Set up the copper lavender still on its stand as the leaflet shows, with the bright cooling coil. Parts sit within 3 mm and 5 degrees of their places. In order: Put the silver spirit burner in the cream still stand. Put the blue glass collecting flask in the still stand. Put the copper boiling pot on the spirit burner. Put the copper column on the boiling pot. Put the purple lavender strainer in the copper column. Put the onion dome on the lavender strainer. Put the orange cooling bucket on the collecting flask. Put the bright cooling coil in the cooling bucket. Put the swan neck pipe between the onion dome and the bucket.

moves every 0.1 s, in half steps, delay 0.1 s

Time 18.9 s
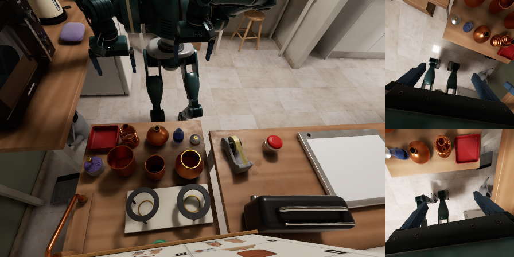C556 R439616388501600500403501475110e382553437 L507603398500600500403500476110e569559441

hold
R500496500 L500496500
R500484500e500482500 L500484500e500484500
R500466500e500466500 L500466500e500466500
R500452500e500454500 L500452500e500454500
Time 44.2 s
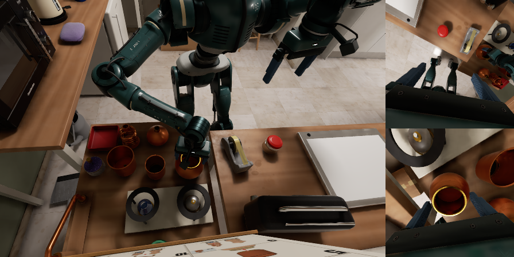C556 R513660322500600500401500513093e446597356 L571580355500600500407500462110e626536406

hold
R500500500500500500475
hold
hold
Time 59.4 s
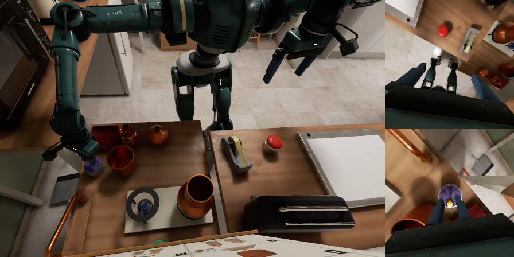C556 R420663316494599487408500539027e415576391 L571580355500600500407500462110e626536406

hold
hold
hold
R500496500
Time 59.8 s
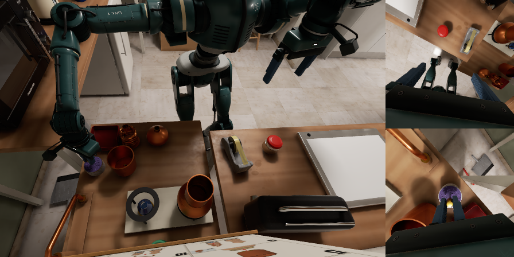C556 R420663316494599487408500539015e415576391 L571580355500600500407500462110e626536406

R502476500
R500448500
R500418500e488490529
R502398498
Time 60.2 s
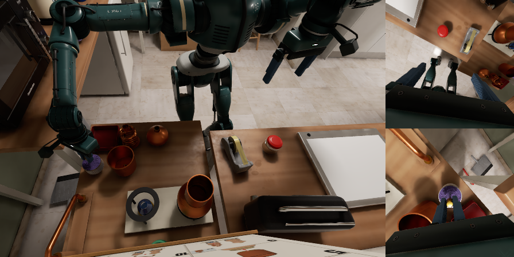C556 R420656316494599487408500539015e414574392 L571580355500600500407500462110e626536406

R512390495
R526392491
R553406483500496500500
R577426476500492500500
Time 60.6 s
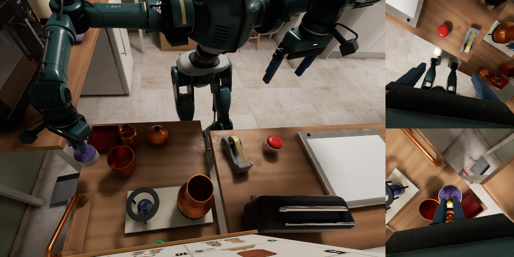C556 R424633315494599487408500538015e413573396 L571580355500600500407500462110e626536406

R594444469500492500500
R602456467500492500500
R606462465500492500500
R604462465500492500500
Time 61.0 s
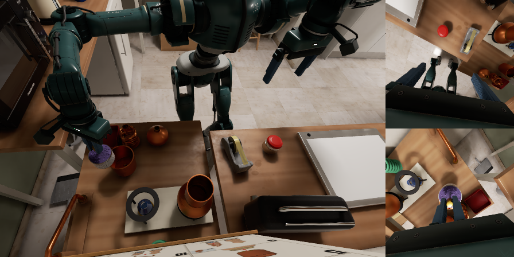C556 R444622309495599487405500532015e416576387 L571580355500600500407500462110e626536406

R604462465500492498500
R606462467500492498500
R606462467500492500500
R604460467498492500500e566498427
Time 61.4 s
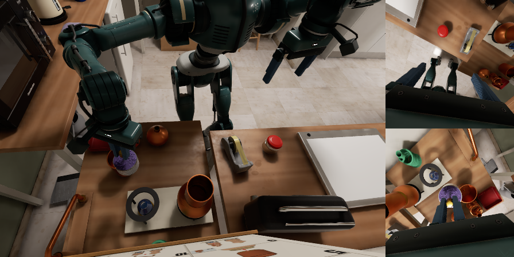C556 R466613302496599487404500527015e426580371 L571580355500600500407500462110e626536406

R604462467498492500500e569490433
R604462467500492500500
R606462467500492500500
R606462465500492500500e585472448 Le500500500
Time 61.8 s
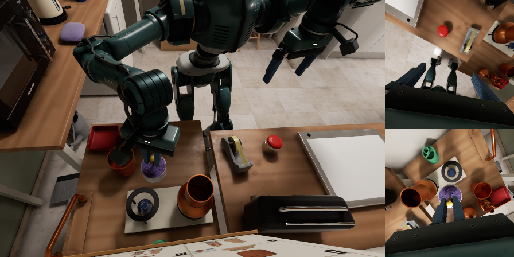C556 R487605295497599487402499521015e441579356 L571580355500600500407500462110e626536406

R604462467498490500500e584464456
R602464467498490500500e590468463
R594476471500492498500e588480470
R577490474500494500500e577484478
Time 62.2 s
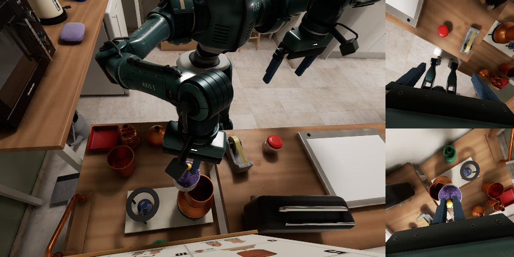C556 R509598288497599486401499515015e460573346 L571580355500600500407500462110e627536406

R547506484
R518518495
R502520500
R498512500500500498500
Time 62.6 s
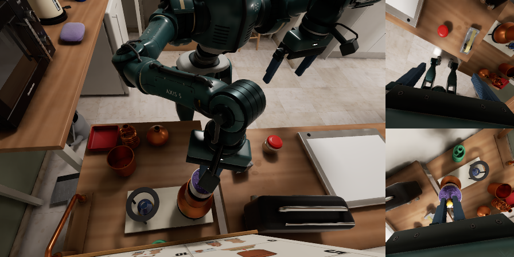C556 R518599285497599486401499513015e470572343 L571580355500600500407500462110e626536406

R500504500
hold
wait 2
R498504500
R498512498
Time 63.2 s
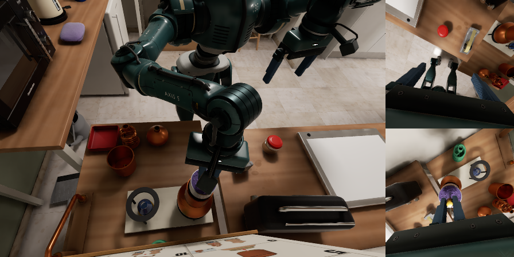C556 R518600285498599486401500513015e470573343 L571580355500600500407500462110e626536406

R498534498
R500554500
R500564502
R500562500
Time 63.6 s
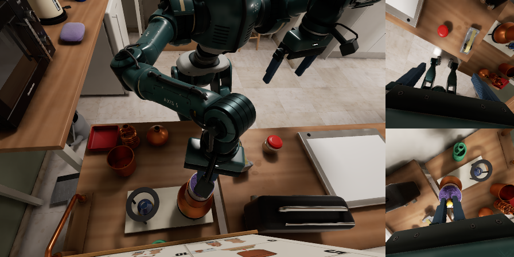C556 R517607285498599486401500513015e468576344 L571580355500600500407500462110e626536406

R498554500
R500544502
R500532500
R500522500
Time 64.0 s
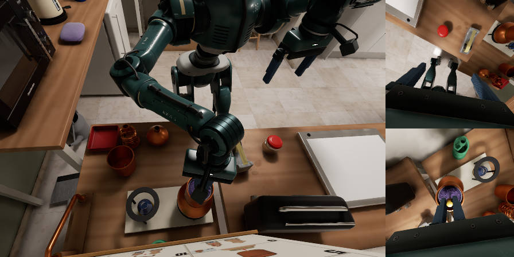C556 R517618285498599486401500513015e466582344 L571580355500600500407500462110e626536406

R500514500
R500508500500500500512
R500504500
hold
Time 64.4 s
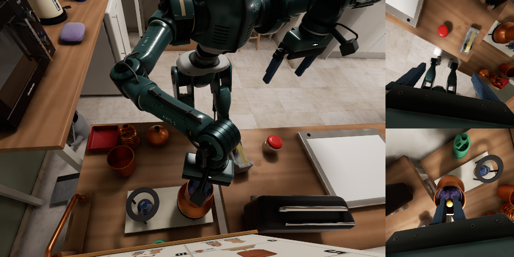C556 R517622285498599486401500513020e466584344 L571580355500600500407500462110e626536406

hold
R500496500
R500474502
R496452506500500500510e496474500
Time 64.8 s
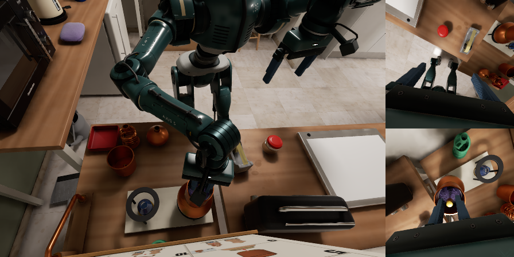C556 R517622285498599486401500513027e466584344 L571580355500600500407500462110e626536406

R482444529e470474508
R467456558502500500500
R454492578504500500500
R448528587506500500500
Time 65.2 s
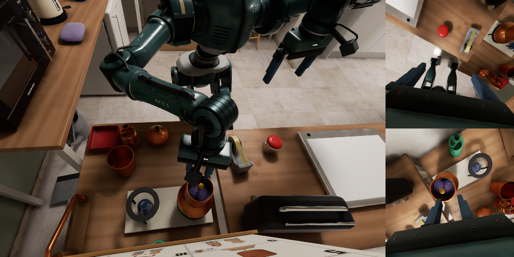C556 R513612293498599486401500513037e460580346 L572580355500600500407500462110e626537406

R445552591508500500500
R447556591508500498500
R449554592508500498500
R447554591e425500562
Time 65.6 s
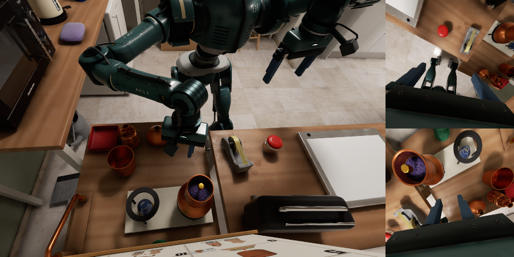C556 R502622312499600491401500513037e443584355 L571580355500600500407500462110e626537406

R447556591506502500500
R447556593508502498500
R449554592508500498500
R447552589506500500500
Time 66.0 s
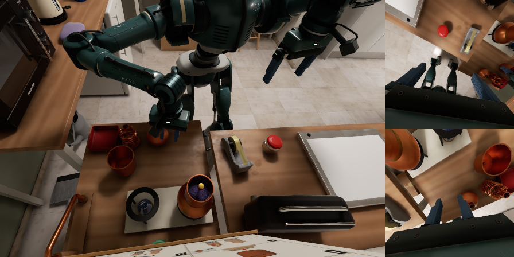C556 R491633331499600495401500514037e428584369 L571580355500600500407500462110e627536406

R447554589508500500500
R449554588508500498500
R458554574506500498500
R467552558
